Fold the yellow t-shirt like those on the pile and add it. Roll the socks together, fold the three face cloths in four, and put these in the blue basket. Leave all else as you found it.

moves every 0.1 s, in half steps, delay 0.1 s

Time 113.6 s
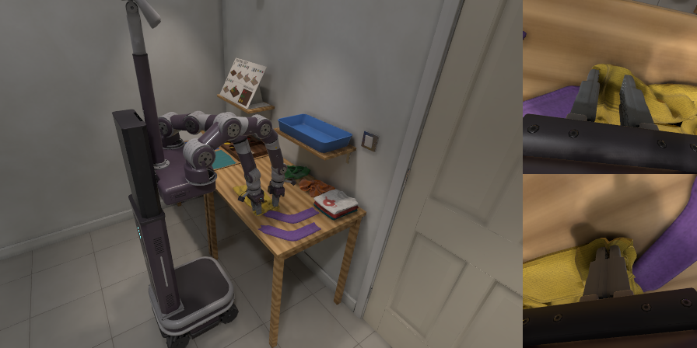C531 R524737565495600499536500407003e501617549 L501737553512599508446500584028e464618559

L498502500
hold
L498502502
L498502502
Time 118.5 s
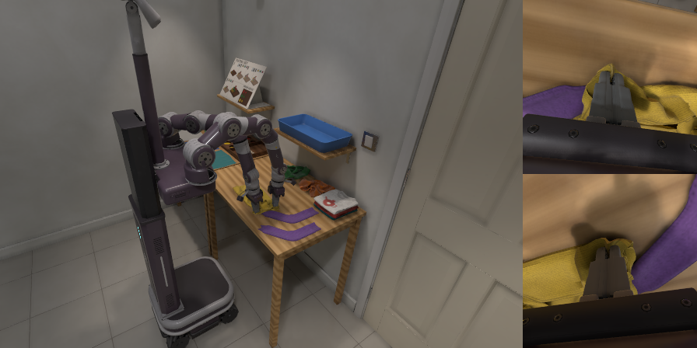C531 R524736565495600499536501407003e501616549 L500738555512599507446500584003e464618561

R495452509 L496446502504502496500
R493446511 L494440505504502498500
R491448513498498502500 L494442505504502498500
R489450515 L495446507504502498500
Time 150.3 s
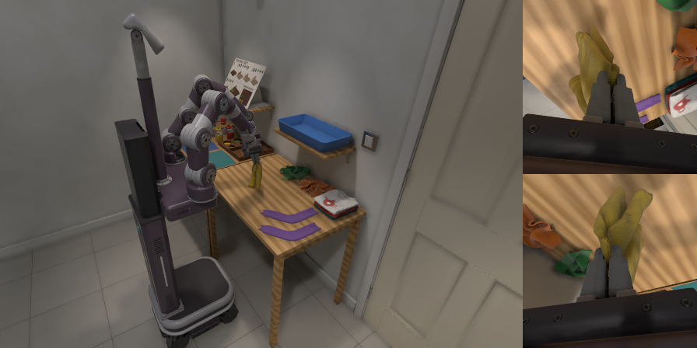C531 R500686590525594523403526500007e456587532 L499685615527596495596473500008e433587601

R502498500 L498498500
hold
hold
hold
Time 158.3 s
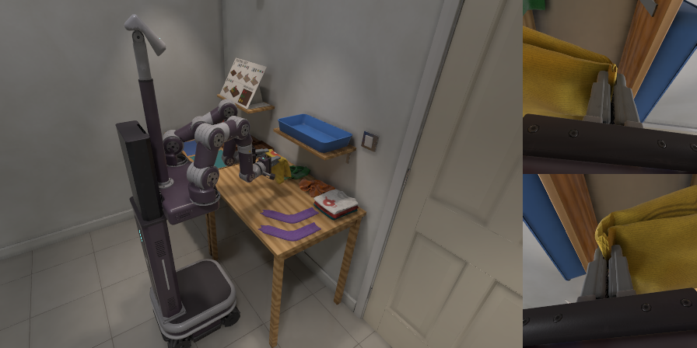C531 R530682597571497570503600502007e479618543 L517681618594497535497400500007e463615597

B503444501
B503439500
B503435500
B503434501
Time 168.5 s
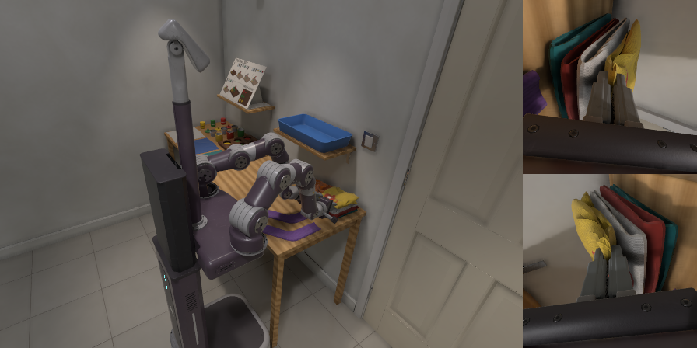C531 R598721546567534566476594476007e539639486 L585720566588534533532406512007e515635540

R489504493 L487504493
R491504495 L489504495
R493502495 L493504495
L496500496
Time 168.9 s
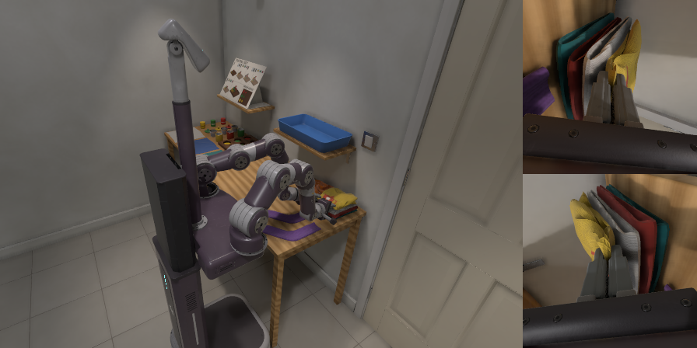C531 R596722544567534566475594476007e539639486 L583721565588534533532406512007e515635540

hold
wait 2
R498498498
R498496498498500500514 L498496498500500500513
R498492498 L496492498
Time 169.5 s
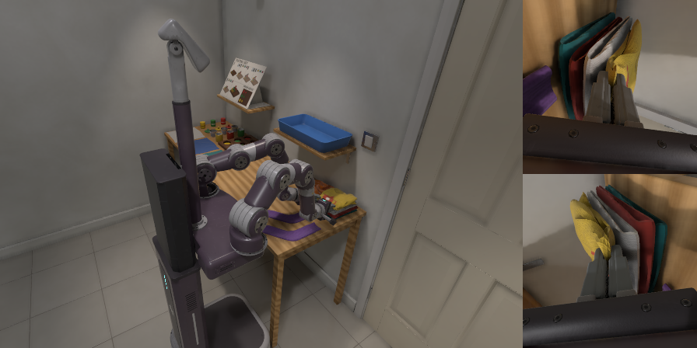C531 R596723544567534566475594476007e538639486 L583721565588534533532406512007e515635540

R496492496498500500509 L496492498500500502514
R498490500 L496492498
R498494500
hold
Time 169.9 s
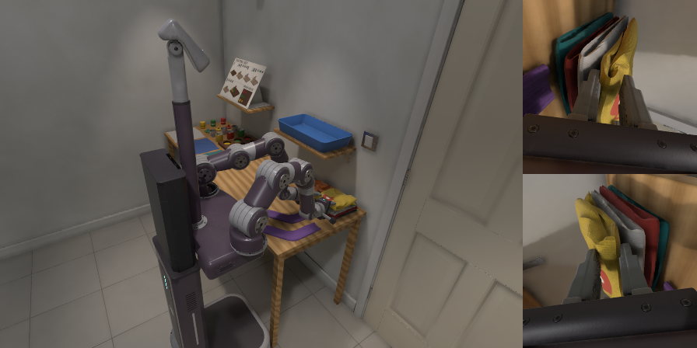C531 R596721544567535566475594475027e538637486 L583720564588534533532406512026e515634540

R498496498
hold
hold
R489498493502502500500 L489498493
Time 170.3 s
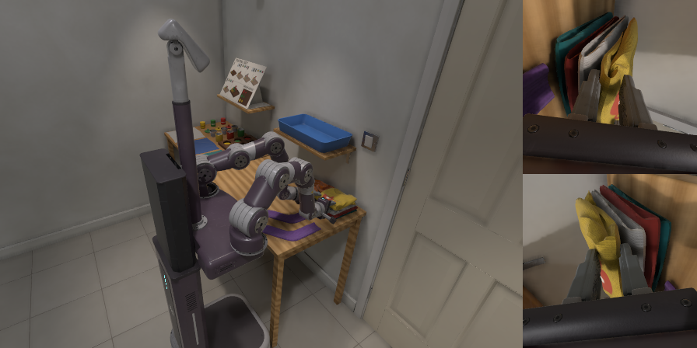C531 R596721544567535566476594475027e538637486 L582720564588534533532406512026e515633540

R479496486 L479496486
R468492477 L466492479
R459490470500500500503 L455488474500500500503
R461486472498502502500 L460484478498498502500
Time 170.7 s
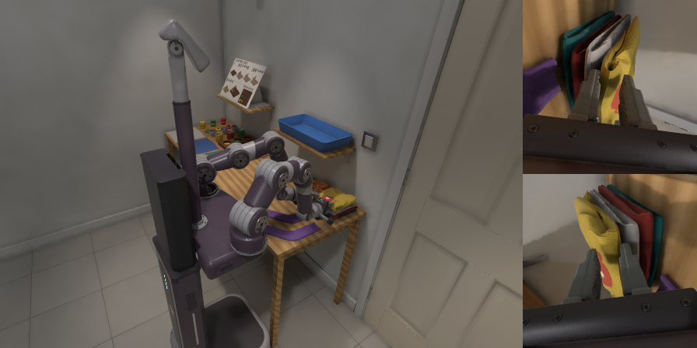C531 R592720541567535565475594476027e536635485 L578719562588535533533406512027e515632539

R470484477495502507500 L466482485497498506500
R478476480491504511500 L471474491495496513500
R482466480489504513505 L473466495493496515505
R486456477489504513500 L474456497493496515500
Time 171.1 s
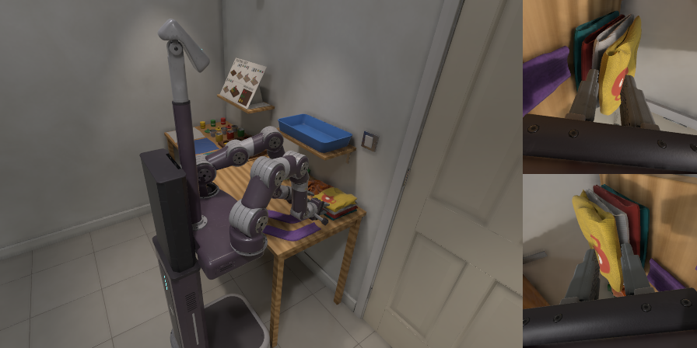C531 R585717535567540563470592473030e532627484 L570715558585540534537408515030e513624536

R489448475489504511500 L476446500494494517500
R494438477489504511500 L478438502494494517500
R498434480489504513503 L480434506493496515503
R501446486491504511500 L487446507495496513500
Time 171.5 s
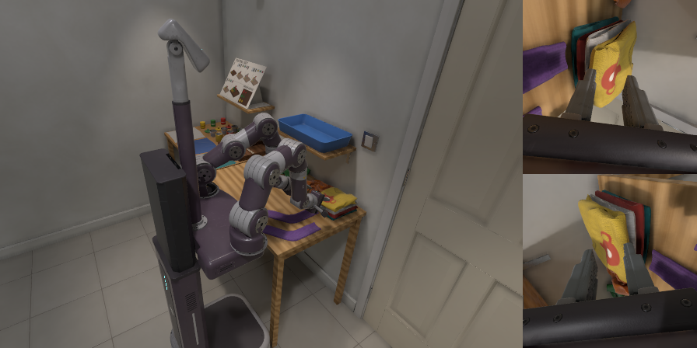C531 R582706530564551557462586467035e528612478 L565705558579551534547414521035e505608534

R503460492493504507500 L493462507497498508500
R504478496 L498480502
hold
hold
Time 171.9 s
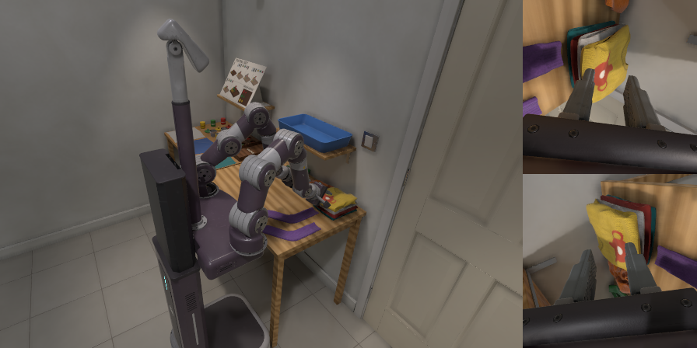C531 R583698528563557553456582463038e525603473 L563696559575557534552418524038e497599533

hold
R503500508500498500497 L506500501500500500497
R508502517 L517502504500502500500
R517508528502496498494 L531508507500504498494
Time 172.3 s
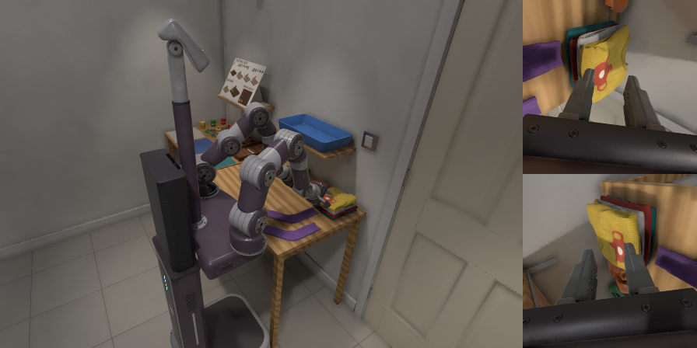C531 R583698529562557553456582463035e525604473 L564697559575557534552418524035e498599533

R524514538504494496487 L541516508500506496487
R526518540502492498500 L545520510502506496500
R524518538502492498494 L543520510502506496493
R524522536504492498500 L539522510502506496500
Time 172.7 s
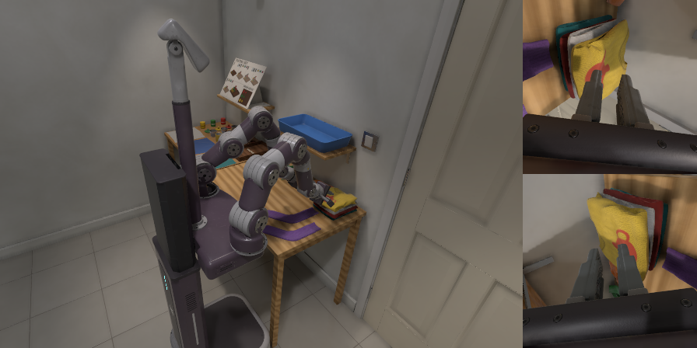C531 R588701537561556556459583462022e529609477 L572700561577556531552417521022e502604535

R523524532504492496494 L535524511502506496495
R523526530502494496500 L533526511502506498500
R523528526502494498497 L533528511500506498497
R522532522 L531532511500504498500
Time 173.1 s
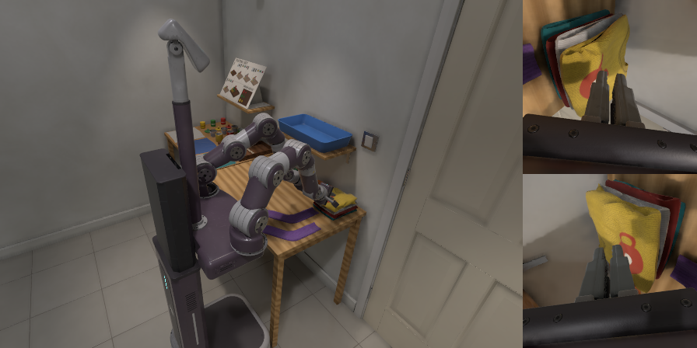C531 R594707544559554560463584461009e534617482 L581706564579554528551416518009e507612538

R520534520502500500495 L525536510500502498495
R514526515 L517528506
R507518507 L511518505
R502508500 L502508502
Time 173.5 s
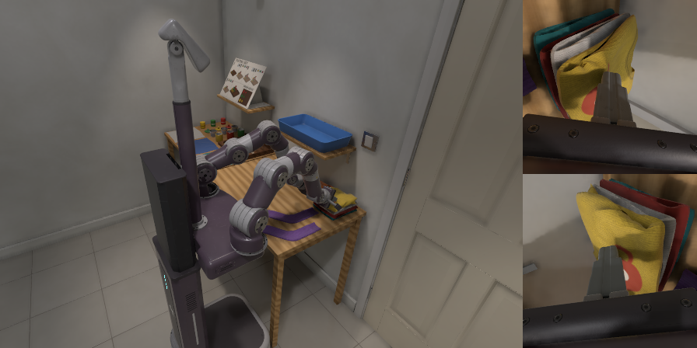C531 R599714549558553561463585462000e538626485 L587713566580553527551415518000e510621540

hold
hold
R498498500
hold
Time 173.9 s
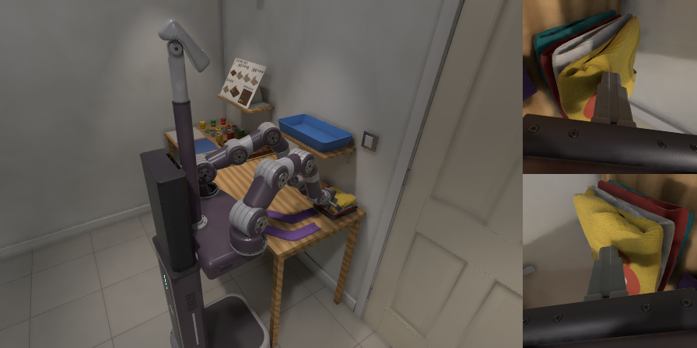C531 R599715549558553561463585462000e538627485 L588714567580553527550415517000e511622540

hold
R500500498 L500500500
R500504498 L500504500
R498508500 L498506498
R498508500 L498508498
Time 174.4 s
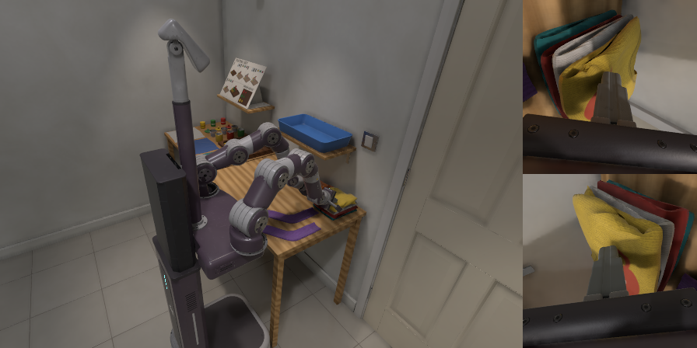C531 R599716549558553561463585462000e538628485 L588715567580553527550415517000e511623540

R498508498 L500508498
R500508498 L500508500
R500508498 L498508500
R498508500500498498500 L498508498
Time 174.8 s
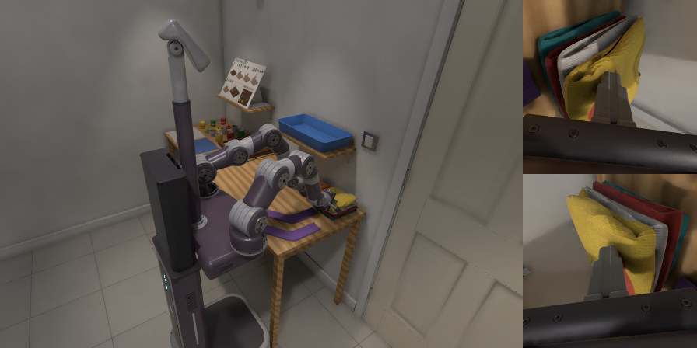C531 R599718549558553561463585462000e539630486 L588717567580553527550415517000e512625540

R498508500 L498508498502500500500
R498508498500500500500 L498508500
R498510498 L498508500
R498510498 L498510498
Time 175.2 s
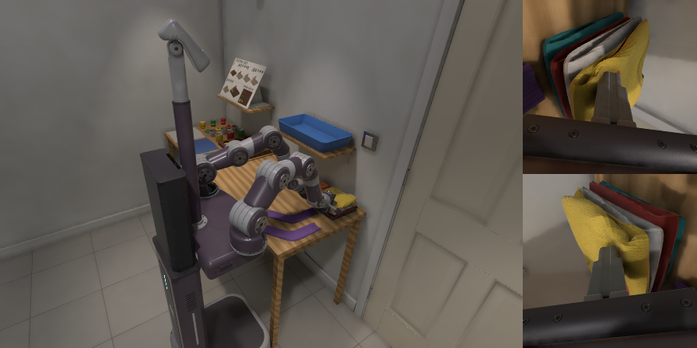C531 R599720549558553562464585461000e539631486 L588719567580553527550415517000e513627541

R500510498 L498510498
R500498500 L500498500500500500500
L500498500
hold
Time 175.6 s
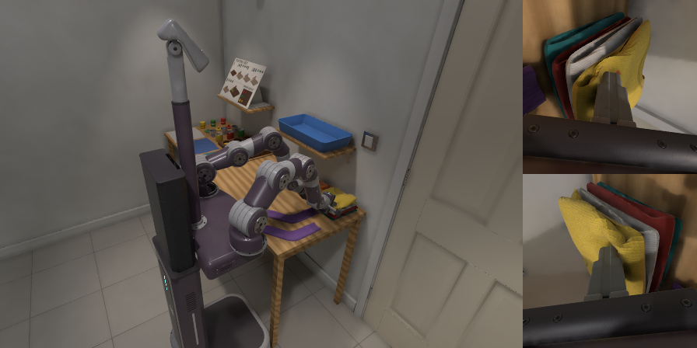C531 R599721549559552562464585462000e540632486 L588720567581552527549415516000e513628541

R498500498 L498500498
hold
hold
R500490498 L498492498498500502500
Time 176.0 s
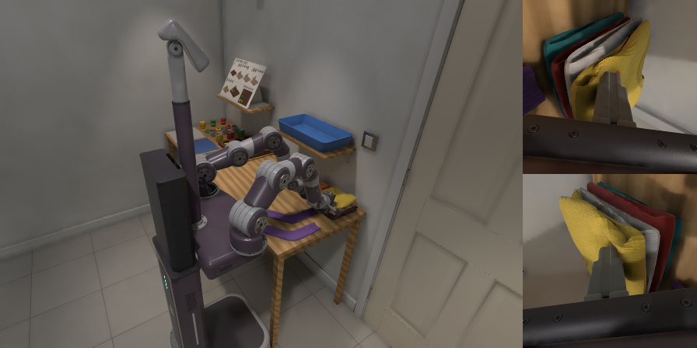C531 R599721549558553562464585462000e539632486 L588720567581552527550415517000e513628541

R500478498 L498480500
R502466502 L502468502
R507460505 L506462503
R515470511 L517472508
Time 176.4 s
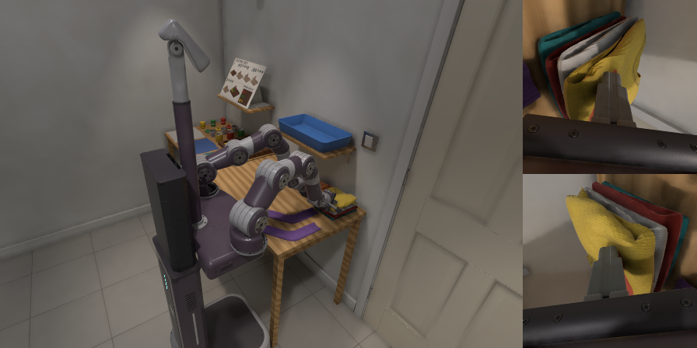C531 R600717549558553562464585461000e539629485 L588716567580553527551415517000e512624540

R526484518 L528486515
R537494528 L540496522
R541496532 L547498523
R533500525 L536502519
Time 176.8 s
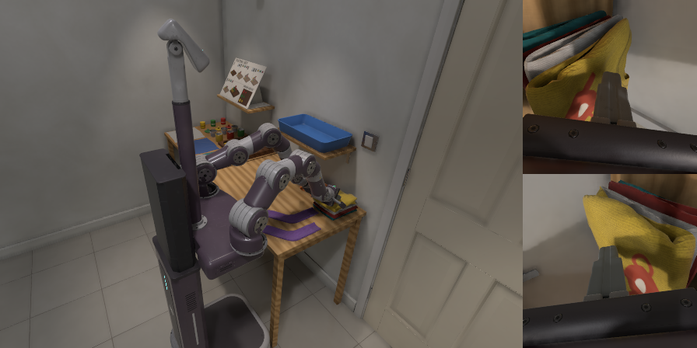C531 R605714554558553562464585461000e540630486 L595713570580553527551415517000e512625541

R520506514 L521506512500500500500
R509514505 L511512505
R502516500500500500500 L502518500
R500512500
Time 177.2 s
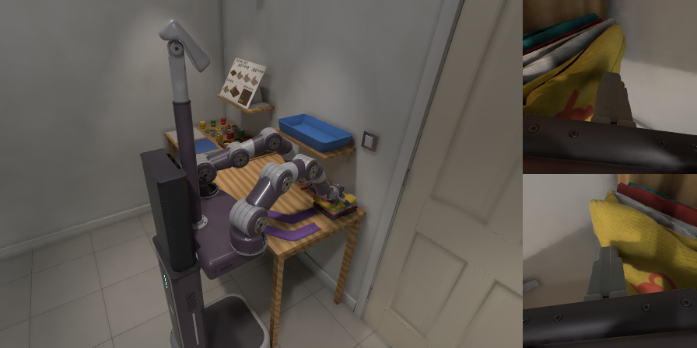C531 R611716558558553562464585461000e543635488 L601715574580554527551416517000e513630542

L498502498
hold
hold
R498500498 L498500500
R498504498 L500506500
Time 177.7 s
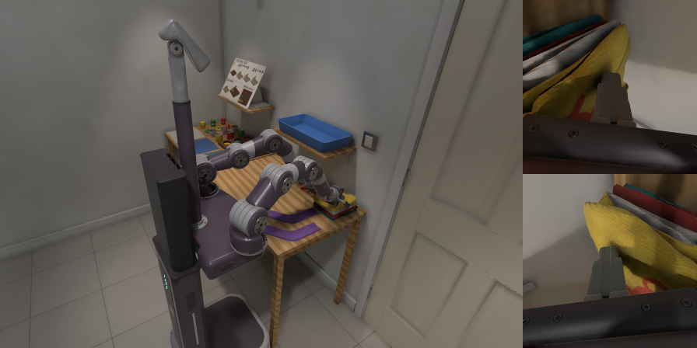C531 R611717558558553562464585461000e543636488 L601716574580554527551416517000e513631542

R498508498 L500508498
R498508498 L498508498
R498508498 L498506498
R498508498 L498508500
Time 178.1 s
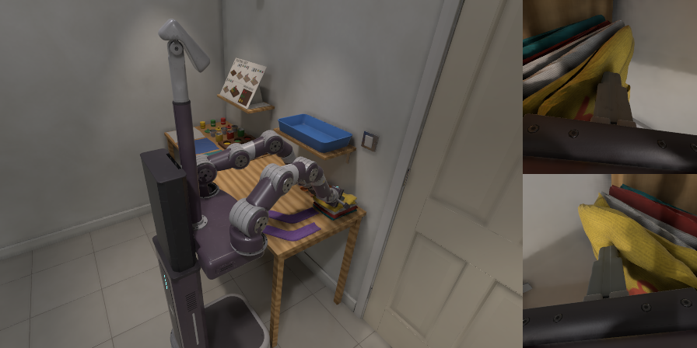C531 R611719558558553562464585461000e543638488 L601718574580554527551416517000e514633543

R498510498 L498508498
R498510498 L498508498
R498512498 L498510498
R498514498 L498512500500500500500
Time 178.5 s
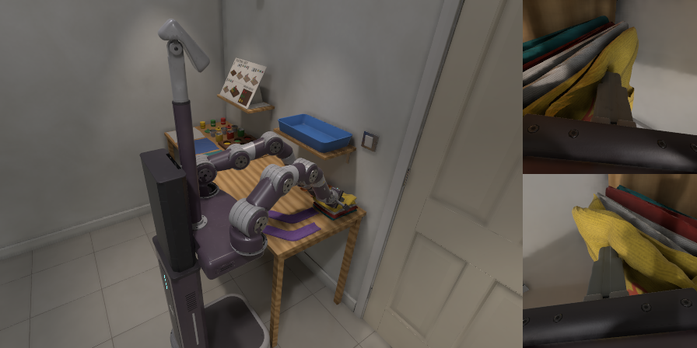C531 R611721558558553562464585461000e544639488 L601720574580553527551415517000e514635543

R500498500500500500500 L500498500
R498496498
hold
L498500498
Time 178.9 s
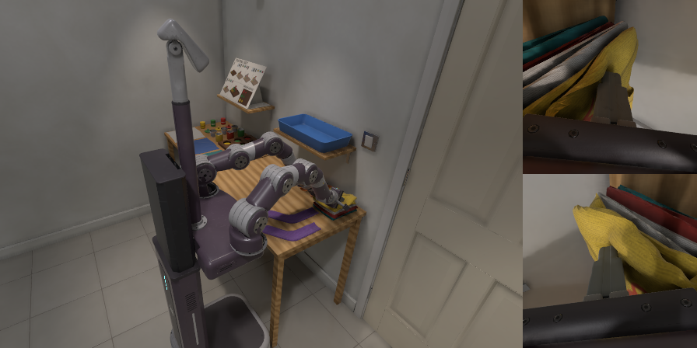C531 R611720558559552562464585462000e544639488 L601720574580553527550415517000e514635543

hold
hold
R498490498498502502500 L496488498
R496476496 L494472497
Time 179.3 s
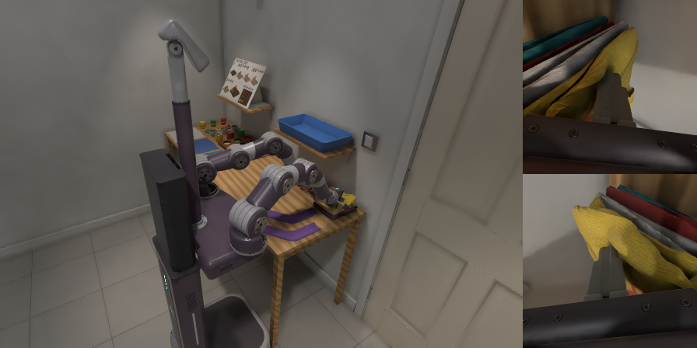C531 R611720558559552562464585462000e543639488 L601720574580553527550415517000e514635543

R491458493500502502500 L489454495
R489444487500502502510 L483442494500500500510
R484444481498502502509 L477446492500498502509
R480454478496504504504 L471454489500496504508
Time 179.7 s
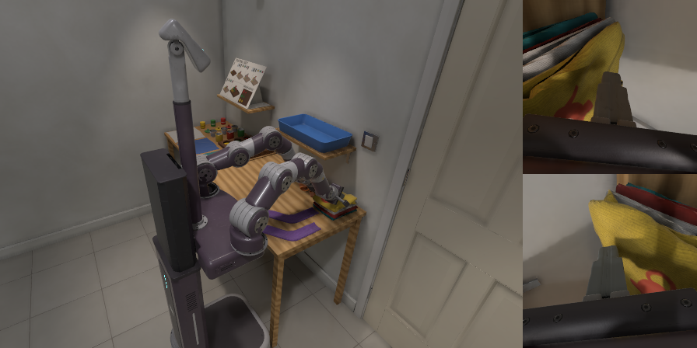C531 R610713556559554561462584462010e542631487 L599711573580553527551415517006e512626542

R473460475496504504500 L462460486498496504500
R469462469496504504507 L456464484498494504507
R462466462496506504500 L450466483499494506500
R457468456496506504507 L444468479499496506507
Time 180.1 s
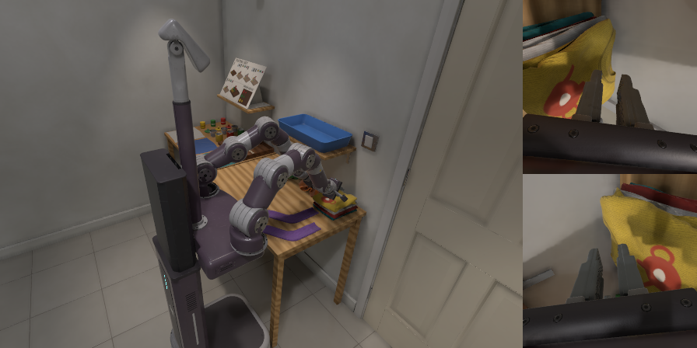C531 R604704550559557558459582461022e537620483 L591703570578556529552417519021e507615539

R451472451496504502500 L435472474496496504500
R446476445496504502506 L429478471496494504507
R442480439496506504500 L423482470499494506500
R440486440494506505503 L421488470499494506500
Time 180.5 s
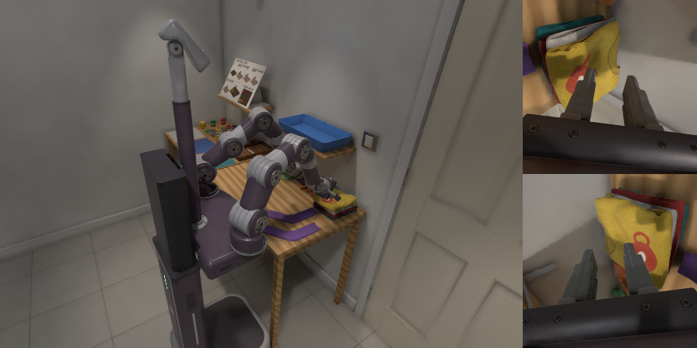C531 R594698540560559554456580461035e530608477 L577697565575559531554419523035e501603535

R451492451 L435492474
R466498465498502502500 L456496482498498502500
R484500483 L479500492
L494500499500498502503
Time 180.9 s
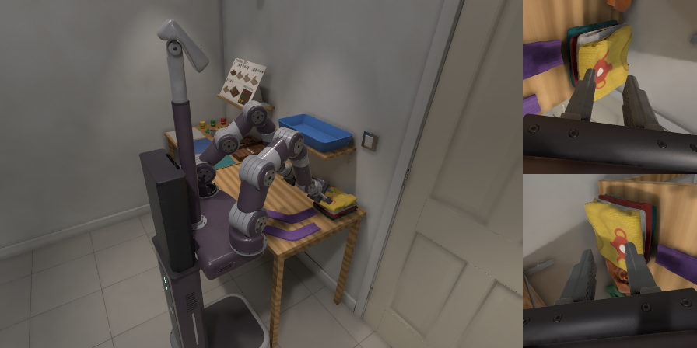C531 R583696529560562551453579460038e524602472 L564695559572561532556421525035e495597532

L498500500
L498498498
hold
hold
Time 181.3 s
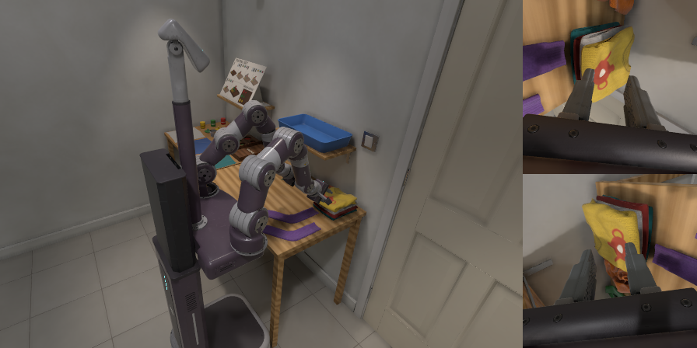C531 R583696529560562551452578460038e524601472 L563695559571562533556421526038e495597532

hold
R498498498502502504500 L496500496496500500500
R496500496507506509497 L489502493492498499497
R493502495512510515500 L483504490488496499500
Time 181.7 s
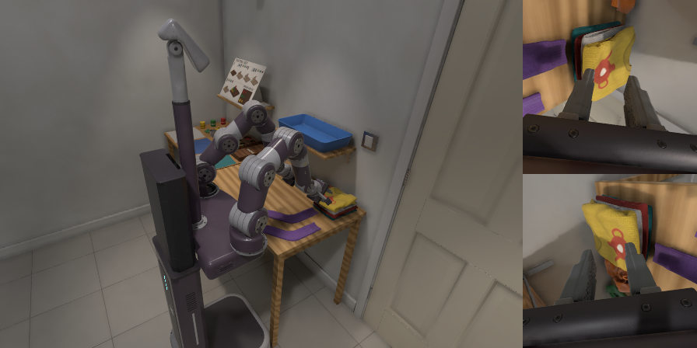C531 R583696529559563551450578462038e524601472 L563696559571562532556422527038e495596532

R491506493514512521500 L476506484484496502500
R491506491512514523500 L474510482480494504500
R491508491511516525500 L474512482480494506500
R489510493511518525500 L474512480483494508500
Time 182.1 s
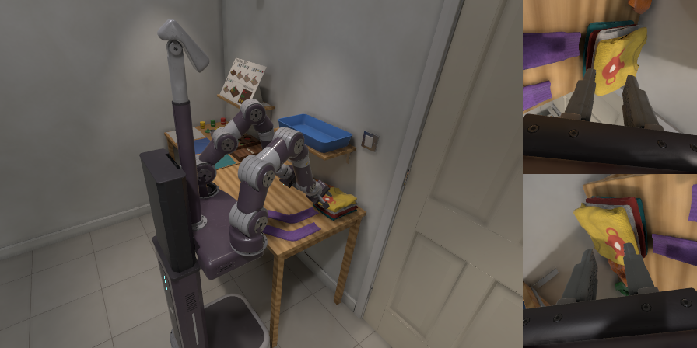C531 R581698527554567551435572475035e524601470 L558698556569567526556427539035e494595532

R489510493511518525500 L474510480483492508500
R489508493509518525500 L474510480483492510500
R489508493506520523500 L472512481485494512500
R489510493502520524500 L474512480487494511500
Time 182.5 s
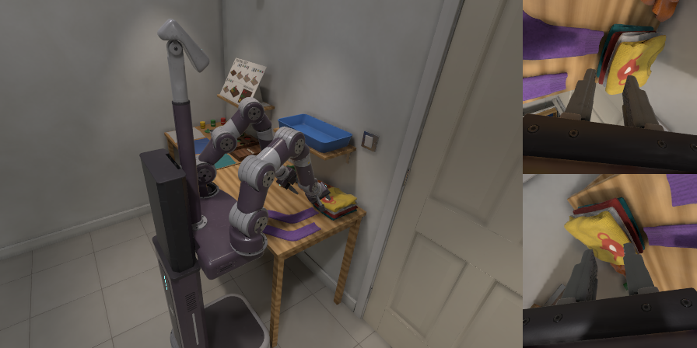C531 R579700526548573549420559490035e525600470 L552700552563575521558437551035e492593531

R489512493500520524500 L474512479487492513500
R489512493500520524500 L476512478487492515500
R489512493498520524500 L476512478487494515500
R489512493496522524500 L476512478488494517500
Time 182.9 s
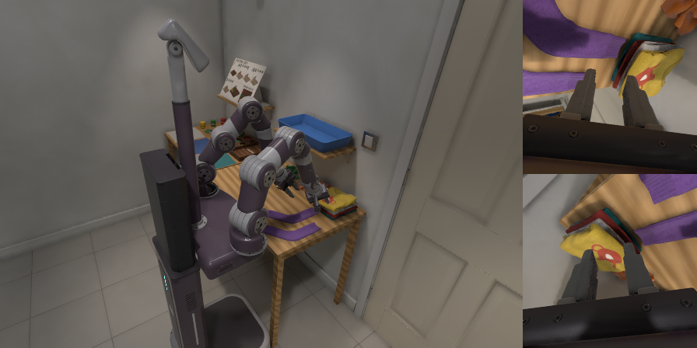C531 R577703524541581543410544504035e525600470 L547704547554583517561448560035e491592530

R487510495496522522500e516490521 L478510478488494517500e498498496
R490508497496516519500e521484526 L482508482489494515500e498498498
R492508497495512515500e522486524 L484508485493496513500e500500496
R494506497495512515500e520490522 L486508485495496511500e502504496
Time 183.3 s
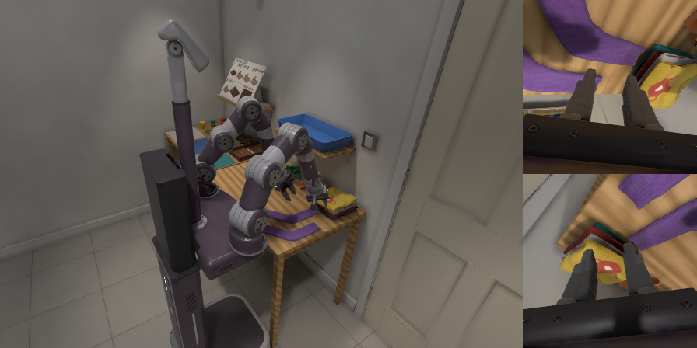C531 R575706523533588535406529516035e528598474 L543706543543589512563461567035e490591529

R490508499497512514500 L486506483493496511500e504502496
R490508499497514512500e505502506 L484506483493496511500e506500497
R494506497495514511500e503508506 L484508483495496511500
R491508495493516513500 L484510481493496513500
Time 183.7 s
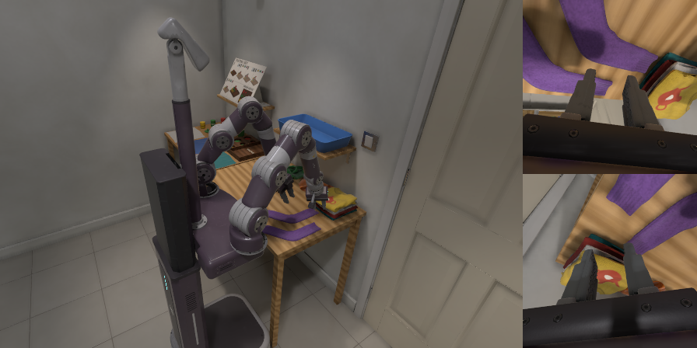C531 R574708523527592530405520525035e531597477 L540708540535593509564469570035e491592528

R489510495493520515500 L480512478492494517500
R490514497494524517500 L478514476492494517500
R487516495494526517500 L475516472494492517500
R487520493496528517500 L473518471494490517500
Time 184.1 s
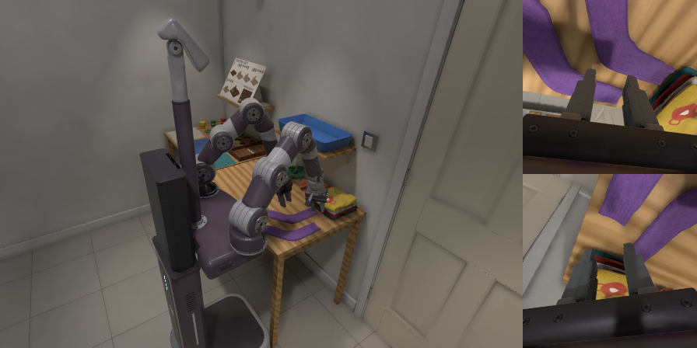C531 R572711522520596521409510539035e532599479 L536711536524597505564480575035e492593527

R487522493497528514500 L473520469493490515500
R487524495497528512500 L471522469493490513500
R485526495501530508500 L469526469495488511500
R485530495503532506500 L467530467495486509500
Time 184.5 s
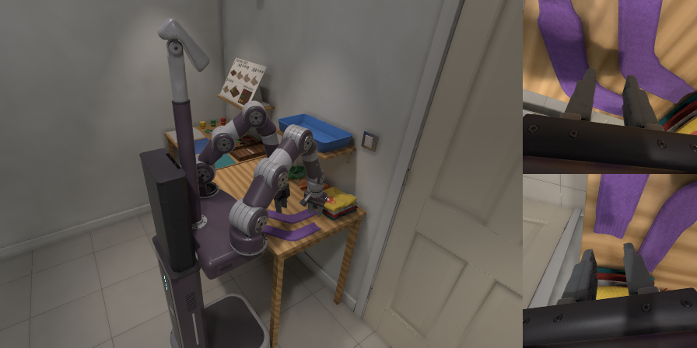C531 R569716521514598515419503558035e533603482 L530716529513599502559491580035e495595524

R485532495502532504500 L469532467495486507500
R487536495502530502500 L469534467495486507500
R487540495502530500500 L469536467494486505500
R490538497502528500500 L471534471496486504500e513528487
